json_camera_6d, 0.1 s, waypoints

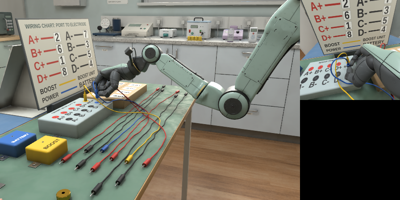R -199 -14 991, -48 85 -21, -72 -25 65, 0, tips 24 44 128, 24 69 131, 8 54 76, -13 52 67. Base. Camera 1084, 1 -95 -30
{"arm": {"position": [-0.199, -0.014, 0.991], "rotation": [-0.497, -0.463, -0.734, -0.722, -0.249, 0.645], "gripper": 0.000, "thumb": [0.024, 0.044, 0.128], "index": [0.024, 0.069, 0.131], "middle": [0.008, 0.054, 0.076], "ring": [-0.013, 0.052, 0.067]}, "base": [0.000, 0.000, 0.000]}

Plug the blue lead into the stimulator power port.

{"arm": {"position": [-0.199, -0.008, 0.991], "rotation": [-0.497, -0.488, -0.717, -0.722, -0.226, 0.654], "gripper": 0.000, "thumb": [0.024, 0.049, 0.126], "index": [0.025, 0.063, 0.128], "middle": [0.008, 0.054, 0.076], "ring": [-0.013, 0.052, 0.067]}, "base": [0.000, 0.000, 0.000]}
